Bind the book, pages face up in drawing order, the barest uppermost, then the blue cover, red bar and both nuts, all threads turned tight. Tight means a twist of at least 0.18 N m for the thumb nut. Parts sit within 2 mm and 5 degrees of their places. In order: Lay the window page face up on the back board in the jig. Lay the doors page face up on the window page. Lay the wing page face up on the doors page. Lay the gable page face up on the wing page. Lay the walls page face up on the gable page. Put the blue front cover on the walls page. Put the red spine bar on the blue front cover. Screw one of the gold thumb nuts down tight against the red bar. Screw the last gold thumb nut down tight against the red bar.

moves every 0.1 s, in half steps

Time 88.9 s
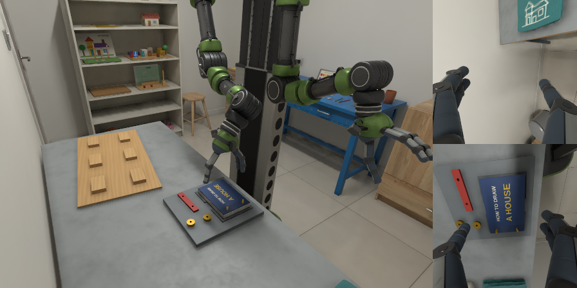C527 R510617432500600500583500556122t500430646i512569647m488569647e498547523 L612578384532558425477581553120t500569646i512432647m488432647e565561490

R500442504e502442498 L500442502e500444498
R500444502e502442498 L500442502e500444498
R500446502e502442498 L500446504e500444500
R498452502e502442496 L500452504e500444502
R498464502e502452496 L500466504e498454502
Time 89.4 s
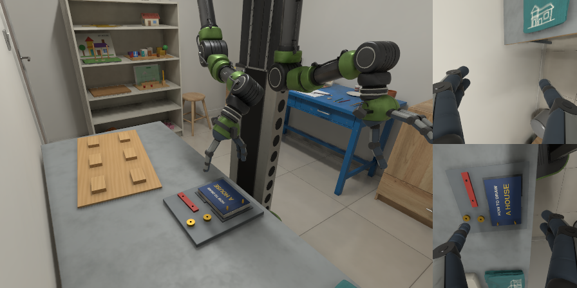C527 R510606432500600500583500556122t500430646i512569647m488569647e498536523 L612567384532558425477581553120t500569646i512432647m488432647e565549490

hold
R500492504
hold
hold
R480496501498504500500 L484504493500500504500
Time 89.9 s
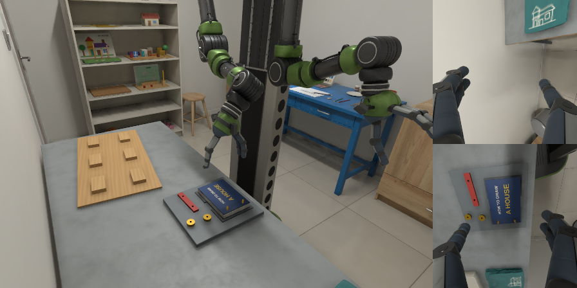C527 R510604432500600500583500556122t500430646i512569647m488569647e498532522 L612565384532558425477581554120t500569646i512432647m488432647e564546491

R454496500498510500500 L465514482500502508500
R418496498496518500500 L436530467501502514500
R388494499496522498500 L412544456503504520500
R362492505494528498500 L385556449505504524500
R344490511492532498500 L369564450507504528500
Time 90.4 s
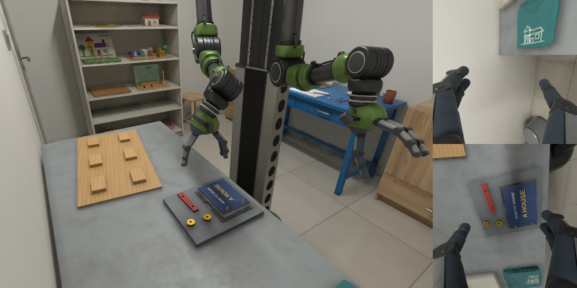C527 R491603431501600497590500544122t500430646i512569647m488569647e492534524 L596573375524563426469577556120t500569646i512432647m488432647e565546488

R337490522492534500500 L358568457509504530500
R333490530490536500500 L354568467511502529500
R336488540492536500500 L351568479513502527500
R338488548490536500500 L349568489515502527500
R340486556492536502500 L348568501519502525500
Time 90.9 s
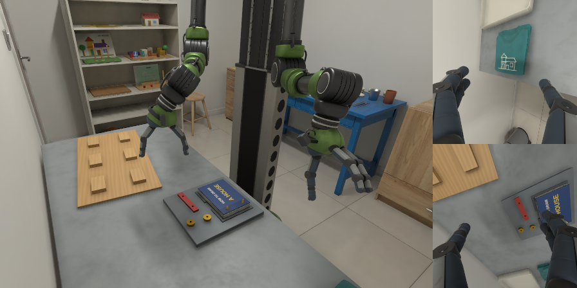C527 R458601437500600491598502521122t500430646i512569647m488569647e481538531 L566588369510572432456565562120t500569646i512432647m488432647e564545483

R343486566492536502500 L348568511521502525500
R347484573492536502500 L349566521523500523500
R352484583492536502500 L349566531525500521500
R356482591492536504500 L352564543527500519500
R362482597492536504500 L354562553529500517500
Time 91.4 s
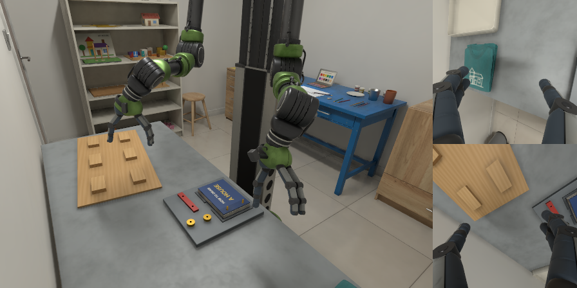C527 R430598450497599486600503498122t500430646i512569647m488569647e474541540 L538601373500582443448549570120t500569646i512432647m488432647e561545478

R377482598492534504500 L359562567531498515500
R390482595494532504500 L361560575531498513500
R414486582494526504500 L368558584533498510500
R437488565496520504500 L372556594534498506500
R464492542498512502500 L379554604534496504500
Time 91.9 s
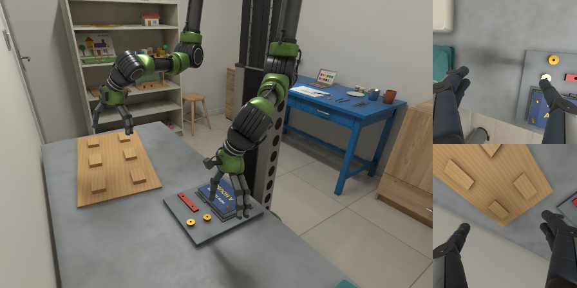C527 R407595468491598483597505476122t500430646i512569647m488569647e472543549 L508615390494593465443526578120t500569646i512432647m488432647e556544475

L385552612536496502500
L394550619536496500500
L402546625536496496500
L414542624534496494500
L426540620532496492500
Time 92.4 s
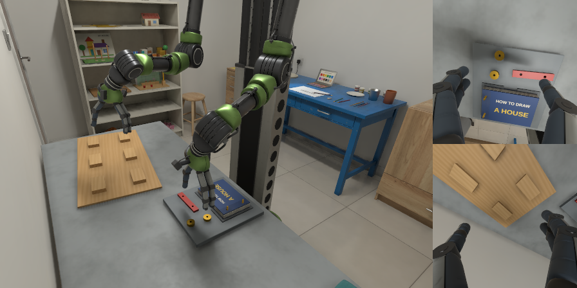C527 R406595470491598483597505475122t500430646i512569647m488569647e472543550 L488624412496599486441509580120t500569646i512432647m488432647e549543473

L445538603528498495500
L460540578520498495500
L478542549512500497500
L489544527
L498540508
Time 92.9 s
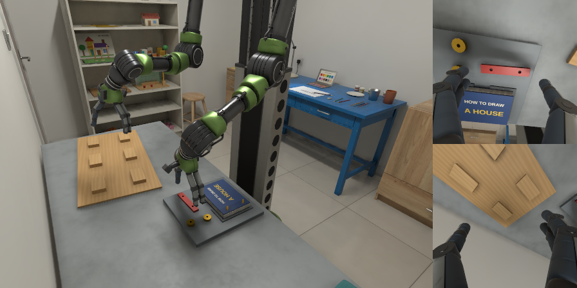C527 R406595470491598483597505475122t500430646i512569647m488569647e472543550 L480634427500600499440501580120t500569646i512432647m488432647e543541472

L500532502
L502520502
hold
hold
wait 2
L500504500502498500500
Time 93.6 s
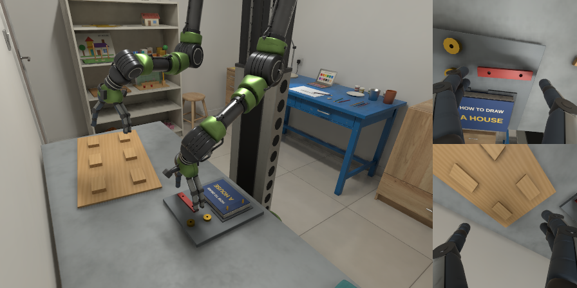C527 R406595470491598483597505475122t500430646i512569647m488569647e472543550 L480637427500600499441501580120t500569646i512432647m488432647e542540470

R500500502 L498508498
L498512498
L500514500
L502514502
L502512502
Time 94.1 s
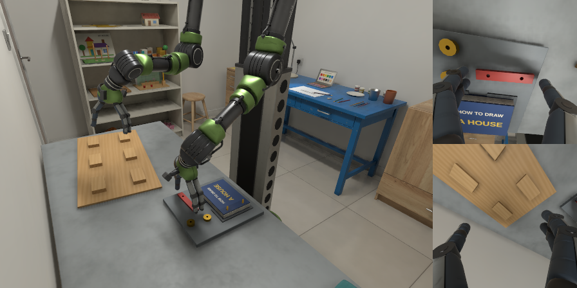C527 R406595470491598483597505475122t500430646i512569647m488569647e471543550 L480640427500600500440500580120t500569646i512432647m488432647e540539468

L502512502
L500514500
R502498502 L502514502
L500514502
L500512502
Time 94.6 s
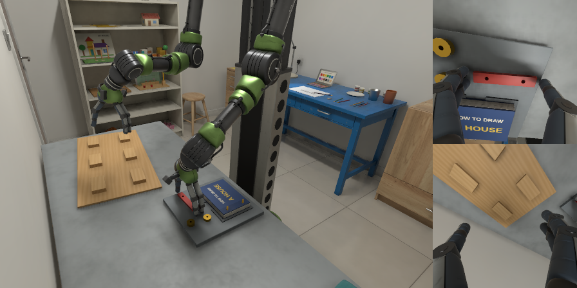C527 R406595470491598483597505475122t500430646i512569647m488569647e472543550 L480643427500600500440500580120t500569646i512432647m488432647e538538466

hold
L502498502
hold
hold
hold
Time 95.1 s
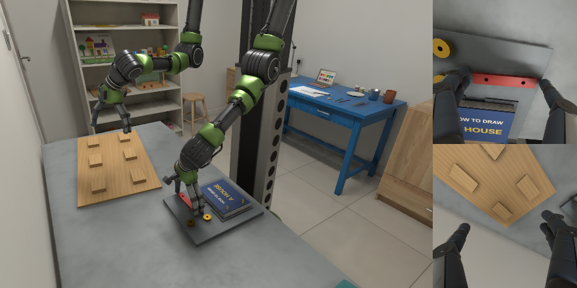C527 R406595470491598483597505475122t500430646i512569647m488569647e472543550 L479643427500600500440500580121t500570646i512431647m488431647e538538466

hold
hold
Lt500494500i500506500m500506500
Lt500488500i500512500m500512500
Li500512500m500512500
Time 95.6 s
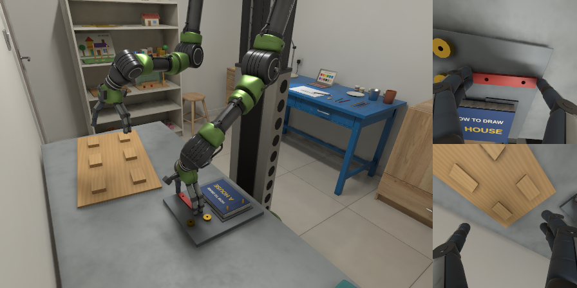C527 R406595470491598483597505475122t500430646i512569647m488569647e472543550 L480643427500600500440500580107t500562646i512438647m488438647e538538466

Lt500497501i500503501m500503501
Lt500495502i500503502m500504502
Lt500494502
Lt500492501i500505501m500506501
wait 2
Lt500494501
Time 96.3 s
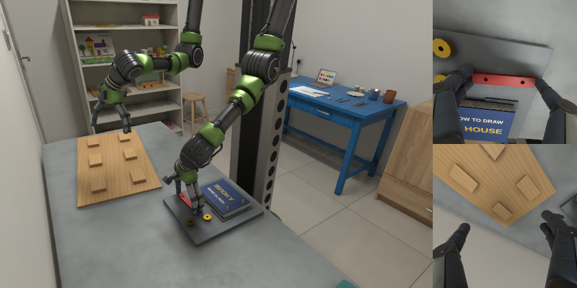C527 R406595470491598483597505475122t500430646i512569647m488569647e472543550 L480643427500600500440500580106t500561646i512439647m488438647e538538466

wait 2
L502484502
L504466502500496500500
L512442499500478500500
L524430497500456500500
L542438494500434502500
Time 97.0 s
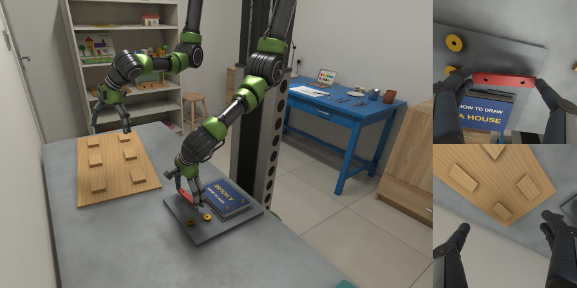C527 R406595470491598483597505475122t500430646i512569647m488569647e472543550 L481636427501600500433500574106t500561646i512439647m488438647e544541472

L560458493500416502500
L572478491500408500500
L578490488500402500500
L577496486500402500500
L579500486498402500500
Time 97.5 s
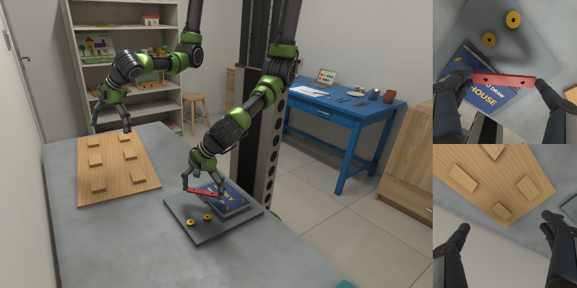C527 R406595470491598483597505475122t500430646i512569647m488569647e472543550 L494631424500600501402500520106t500561646i512439647m488438647e558545487

L579500486498402500500
L579500486498404500500
L577500486498408500500
L574502489498418500500
L570506489498444500500
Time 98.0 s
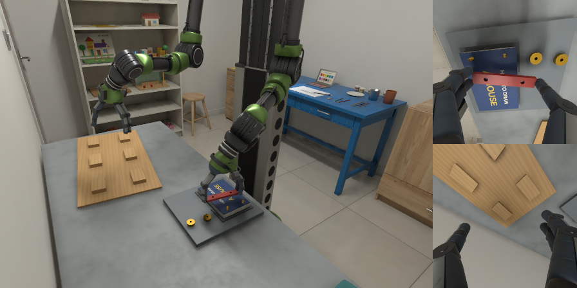C527 R406595470491598483597505475122t500430646i512569647m488569647e471543550 L509631421500600500408500461106t500561646i512439647m488438647e566546499

L560508491500470500500
L542506494
L524504497
hold
hold
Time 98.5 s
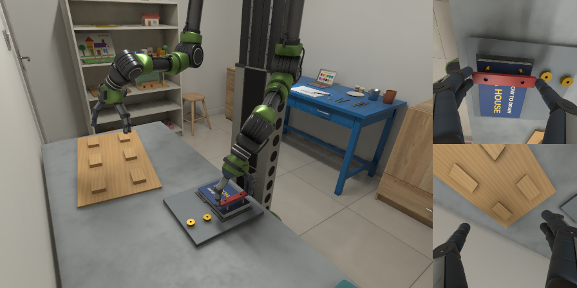C527 R406595470491598483597505475122t500430646i512569647m488569647e471543550 L518632420500600500417500445106t500561646i512439647m488438647e567545502

L500498502
hold
L502498500
L504500496
L508502492
L510502490498498500500
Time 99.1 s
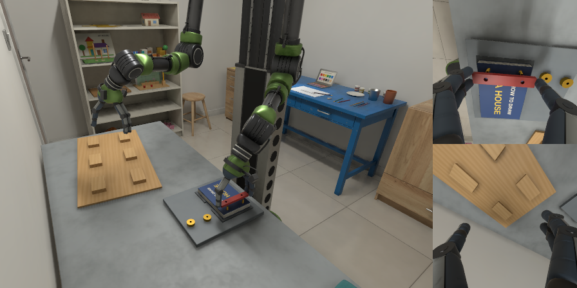C527 R406595470491598483597505475122t500430646i512569647m488569647e471543550 L519633419500600500417500445106t500561646i512439647m488438647e567545502

L510502490
L508502494
L504504496500500500500
L502506500
L500510500
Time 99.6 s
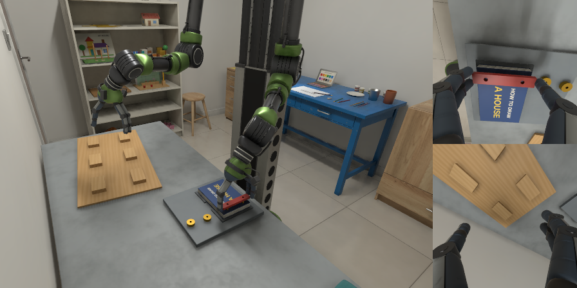C527 R406595470491598483597505475122t500430646i512569647m488569647e471543550 L520634417500600500417500444106t500561646i512439647m488438647e566546501

L500512502
L500512502
L502512502
L502514502
L502512502
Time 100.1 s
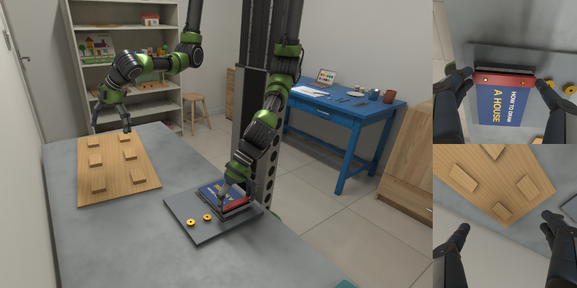C527 R406595470491598483597505475122t500430646i512569647m488569647e471543550 L520636417500600500417500444106t500561646i512439647m488438647e566546500

L500510502
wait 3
Lt500495501i500504501m500505501
Lt500498500i500501500m500502500
Lt500501500i500499500m500499500
Lt500502500i500498500m500498500
Lt500504500i500497500m500497500
Lt500504500i500496500m500496500
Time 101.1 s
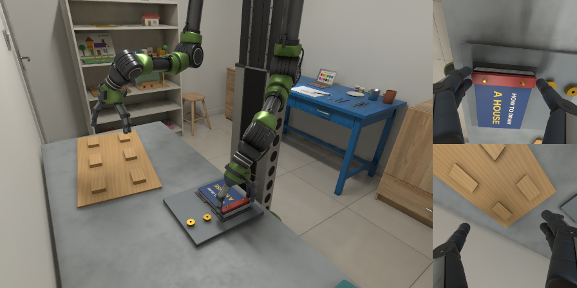C527 R406595470491598483597505475122t500430646i512569647m488569647e471543550 L520638418500600500417500444111t500564646i512436647m488436647e566546499

Lt500505500
Li500497500
hold
Lt500501500
L502496500
L502490502
L500480502t500496500i500504500m500505500
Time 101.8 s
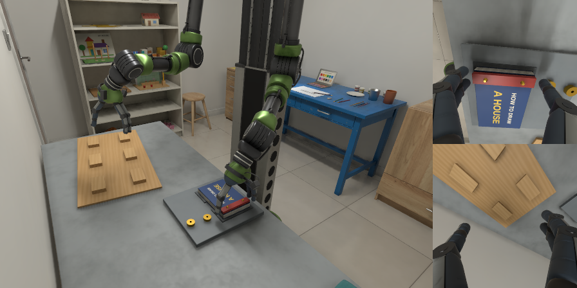C527 R406595470491598483597505475122t500430646i512569647m488569647e471543550 L520637417500600500417500444120t500569646i512432647m488432646e566546500

L498470500t500488500i500512500m500512500
L492462498i500512500m500512500
L478466491500498500500t500489500i500511500m500512500
L459474484500496500500t500489500i500511500m500512500
L443484475500494500500t500489500i500512500m500512500
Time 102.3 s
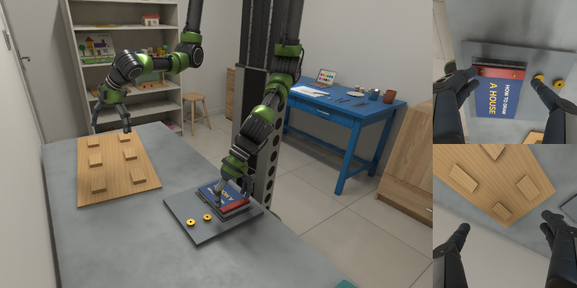C527 R406595470491598483597505475122t500430646i512569647m488569647e471543550 L516631416500600500418500443086t500552646i512449647m488450647e566546500

L432492469500494500500t500489500i500512500m500512500
L428496467500492500500t500489500i500512500m500512500
L426498467500492500500t500489500i500512500m500512500
L428498469500492500500t500488500i500512500m500512500
L428498469500492502500t500488500i500512500m500511500
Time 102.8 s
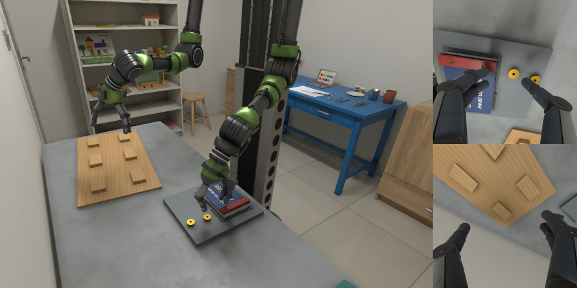C527 R406595470491598483597505475122t500430646i512569647m488569647e471543550 L501631409501600500421501439052t500536646i512466647m488467647e560546489

L428498469500492502500t500497500i500502500m500502500
L428498469500492502500t500494498i500505499m500505499
L433504471498492500500t500498500i500501500m500501500
L441512475t500494499i500504499m500504499
L455522482500496500500t500498500i500503500m500501500
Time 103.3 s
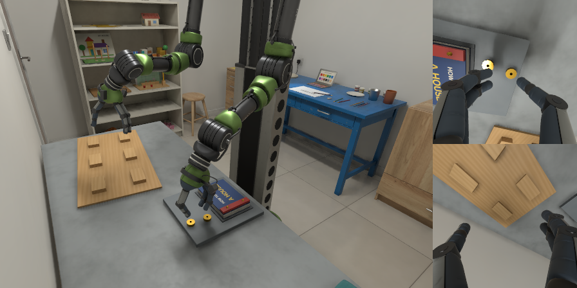C527 R406595470491598483597505475122t500430646i512569647m488569647e472543550 L489631403500600500424500435041t500529645i512471646m488472646e551544478

L469530487t500498500m500502500
L484530495500498500500t500500501m500500501
L492526498
L498516500
hold
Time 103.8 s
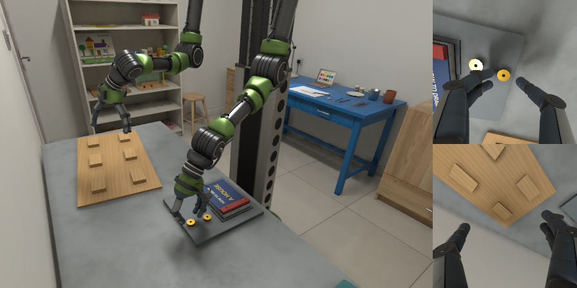C527 R406595470491598483597505475122t500430646i512569647m488569647e472543550 L484637401500600500425500434038t500528646i512473646m488473647e546542473

L502502502
hold
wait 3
L500504502
L502508502500500502500
L500512502
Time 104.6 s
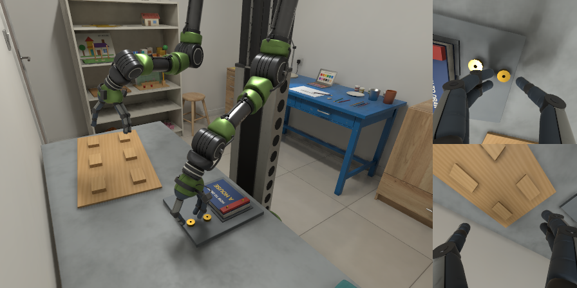C527 R406595470491598483597505475122t500430646i512569647m488569647e472543550 L484638401500600500425500434038t500528646i512473646m488473647e546542472

L502512500
L500514500
L502514500
L500514502
L500512502
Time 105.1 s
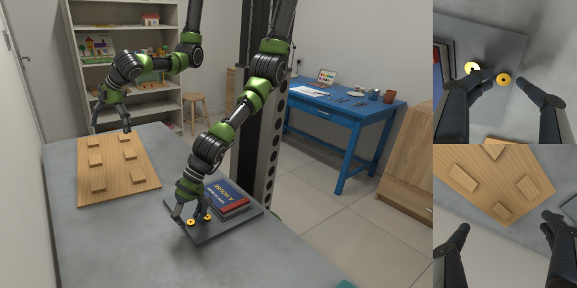C527 R406595470491598483597505475122t500430646i512569647m488569647e472543550 L484641401500600500425500434038t500528646i512473646m488473647e545541471

L500512502
L502512502
L502510502
L502498502
Lm500501500
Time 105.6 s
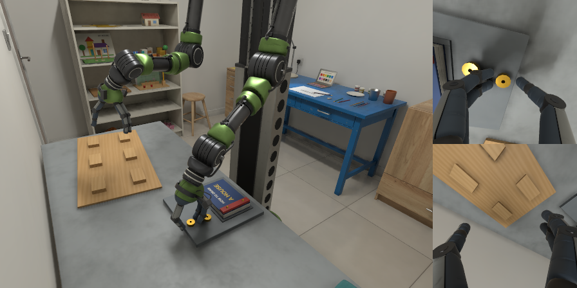C527 R406595470491598483597505475122t500430646i512569647m488569647e472543550 L484643401500600500425500434038t500528646i512474646m488473646e544541469

hold
hold
hold
hold
Lt500495499i500504500m500504500
Lt500494499m500505500
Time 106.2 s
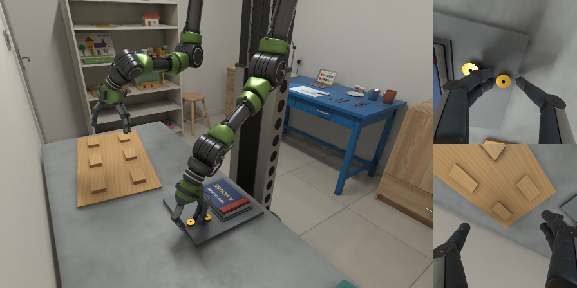C527 R406595470491598483597505475122t500430646i512569647m488569647e472543550 L484643401500600500425500434037t500528646i512473646m488473646e544541470

Li500504500
Lt500495500i500504500m500505500
Lt500496500i500504500m500505500
Lt500496500i500504500m500505500
Lt500496500i500504500m500505500
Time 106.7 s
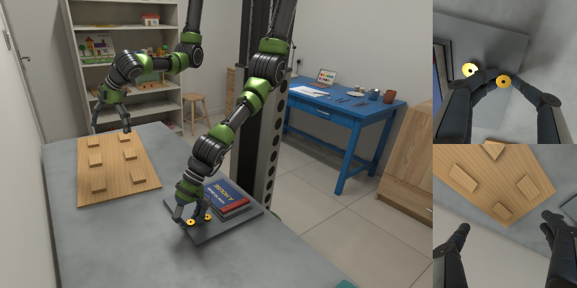C527 R406595470491598483597505475122t500430646i512569647m488569647e472543550 L484643401499600500425500434022t500519645i512480646m488481647e544541470

Lt500496500i500504500m500505500
Lt500501500i500504500m500499500
Li500504500m500499500
Lt500497499i500501500m500503499
Lt500493498i500501499m500506498
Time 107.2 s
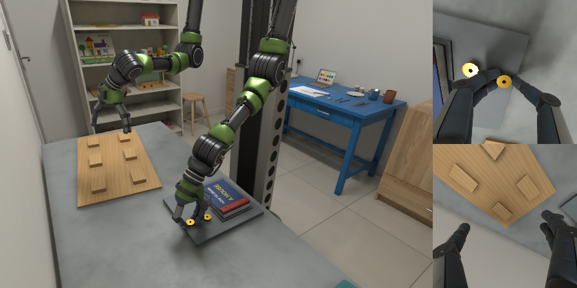C527 R406595470491598483597505475122t500430646i512569647m488569647e472543550 L484643401500600500425500434020t500520645i512484647m488481647e544541470

Lt500494499i500499500m500504499
Lt500496499m500504499
Li500501499
hold
hold
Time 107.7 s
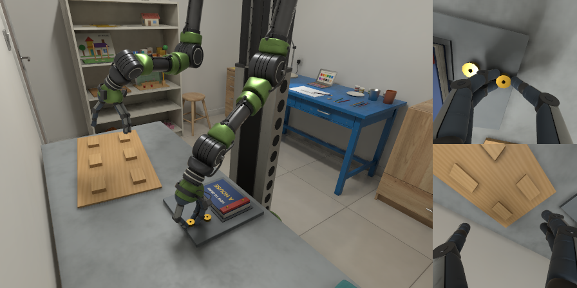C527 R406595470491598483597505475122t500430646i512569647m488569647e472543550 L484643401499600500425500434018t500518645i512483646m488482647e544541470

L502484502
L502468502m500505499
L506446506
L515432511500498498500
L543438528500492498500i500502500
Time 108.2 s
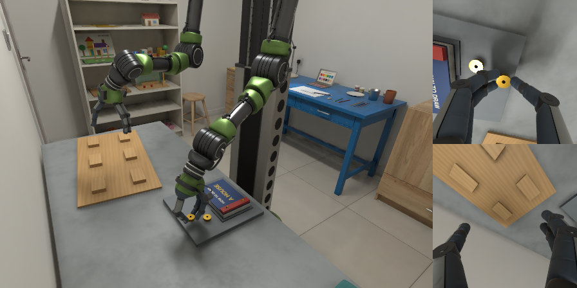C527 R406595470491598483597505475122t500430646i512569647m488569647e472543550 L485637401499600500425500434018t500518645i512483646m488482647e548543474

L574454545500486500500
L599476559500482500500t500496499
L609488563500480500500t500495499m500506498
L611496565500482500500i500502500
L611500565500482500500m500507498
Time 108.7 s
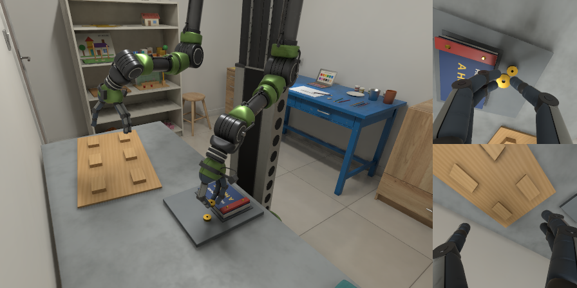C527 R406595470491598483597505475122t500430646i512569647m488569647e472543550 L503630412500600500433500426016t500517645i512485646m488482647e562546492

L605502563500484500500
L597502557500484498500t500495498
L578506546500486498500
L558510535500490498500
L535508520500494500500
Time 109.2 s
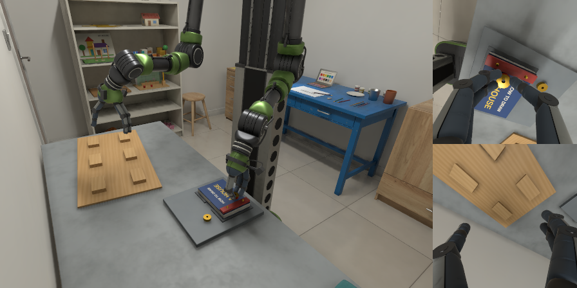C527 R406595470491598483597505475122t500430646i512569647m488569647e471543550 L521631423500600500441500419015t500516645i512486646m488482647e571545507

hold
L506502504
hold
hold
hold
L504498502
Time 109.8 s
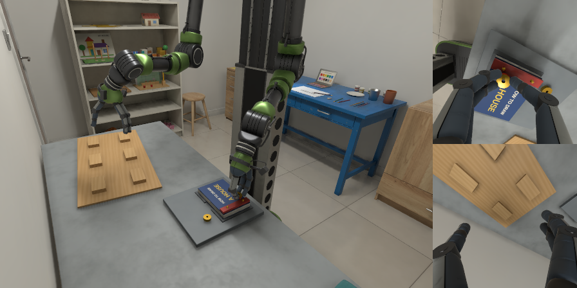C527 R406595470491598483597505475122t500430646i512569647m488569647e471543550 L523632424500600500442500419015t500516645i512486646m488482647e571544509

L508500498
L512500495
L514500493
L514500493
L514500493
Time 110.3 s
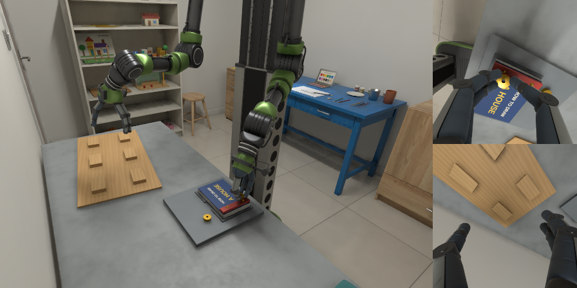C527 R406595470491598483597505475122t500430646i512569647m488569647e471543550 L525632423500600500442500419015t500516645i512486646m488482647e571544509

L514500493
L510502496
L508504498
L504508500
L502498502
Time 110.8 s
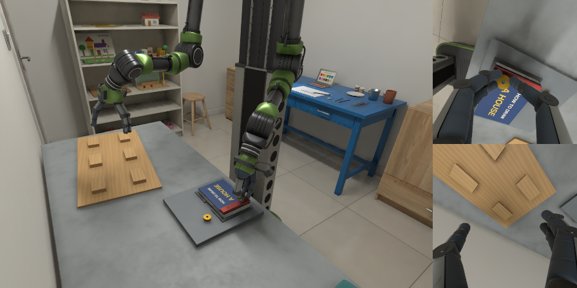C527 R406595470491598483597505475122t500430646i512569647m488569647e471543550 L526633422500600500442500419015t500516645i512487646m488481647e570544509

hold
hold
hold
hold
hold
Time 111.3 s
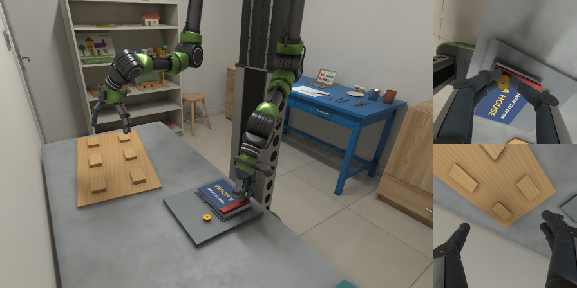C527 R406595470491598483597505475122t500430646i512569647m488569647e471543550 L526632422500600500442500419015t500516645i512487646m488481647e570544509

L496498506
L488496509
L483496513t500497499m500509497
L481498515
hold
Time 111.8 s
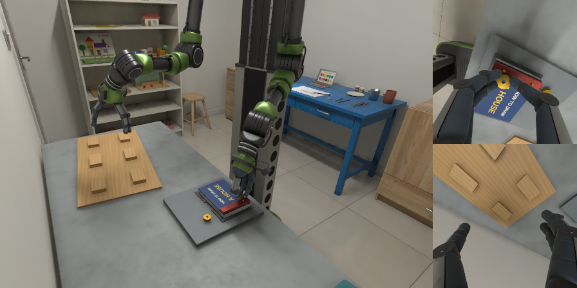C527 R406595470491598483597505475122t500430646i512569647m488569647e471543550 L524632423500600500442500419015t500517645i512487646m488482647e571544509

hold
L498498504
hold
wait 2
L502500500
L506500496
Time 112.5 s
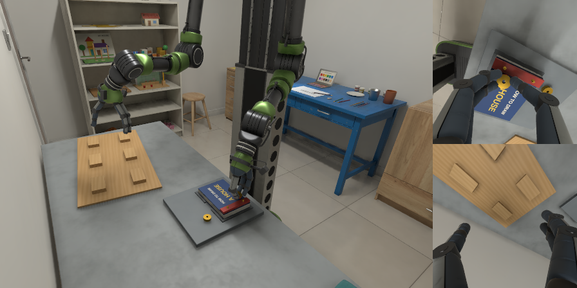C527 R406595470491598483597505475122t500430646i512569647m488569647e471543550 L523632424500600500442500419016t500517645i512487646m488482647e572544509

L510500494
L514500493
L514500493
L514500493
L514500491
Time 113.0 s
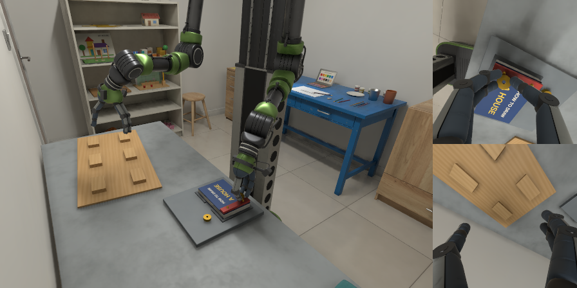C527 R406595470491598483597505475122t500430646i512569647m488569647e471543550 L525632422500600500442500419015t500517645i512487646m488482647e571544509

L500498502
hold
hold
L500500502
hold
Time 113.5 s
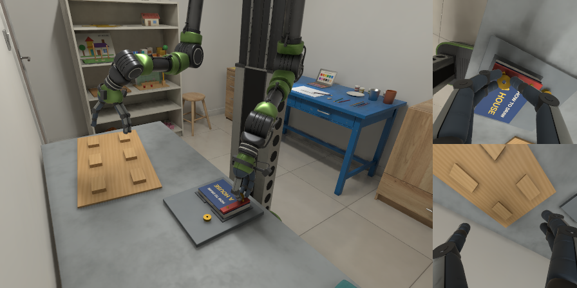C527 R406595470491598483597505475122t500430646i512569647m488569647e471543550 L525632422500600500442500419016t500517645i512487646m488482647e571544509

hold
L494498506
L489496513
L483496515
L483498517
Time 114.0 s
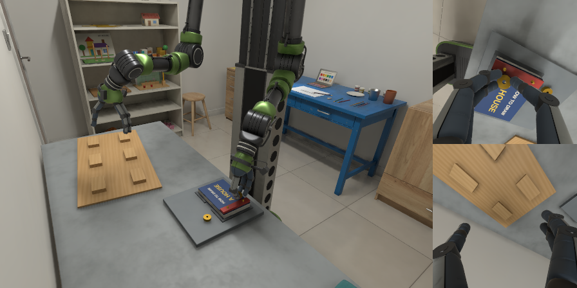C527 R406595470491598483597505475122t500430646i512569647m488569647e471543550 L523632424500600500442500419016t500517645i512487646m488482647e571544509

L487498513
L492500508
hold
hold
hold
L494506510
